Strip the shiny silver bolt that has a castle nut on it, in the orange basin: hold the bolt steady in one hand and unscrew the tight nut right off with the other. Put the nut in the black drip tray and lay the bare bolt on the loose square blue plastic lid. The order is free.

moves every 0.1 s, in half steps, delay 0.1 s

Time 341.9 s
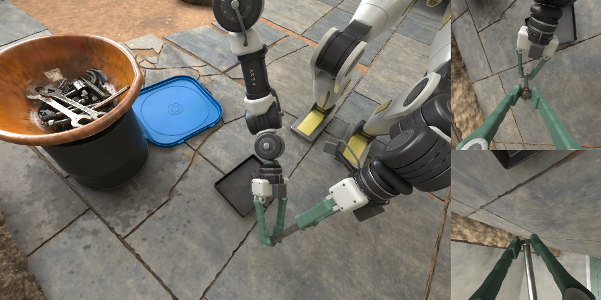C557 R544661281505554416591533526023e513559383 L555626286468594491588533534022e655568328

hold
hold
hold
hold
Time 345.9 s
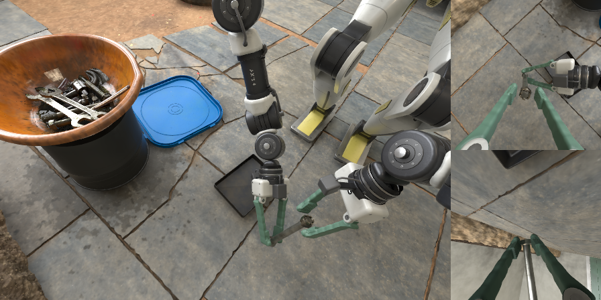C557 R544661281505554416591533526023e513559383 L555626285469595491509512599040e645543252

hold
L500500500
hold
hold
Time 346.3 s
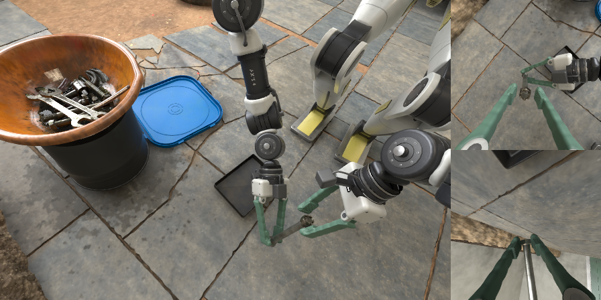C557 R544661281505554416591533526023e513559383 L555626286469595491515514598040e644542252

hold
L501502498
hold
L500500500
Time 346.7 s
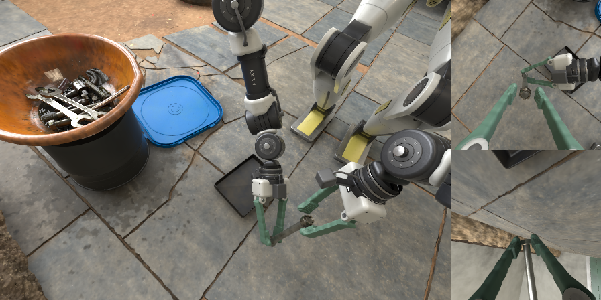C557 R544661281505554416591533526023e513559383 L555626285469595491514514598040e644542252

hold
hold
hold
hold
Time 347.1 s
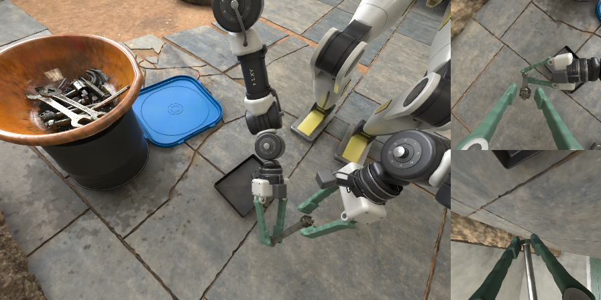C557 R544661281505554416591533526023e513559383 L555626285469595491514514598040e644542252

L500500500500500500460
hold
hold
hold
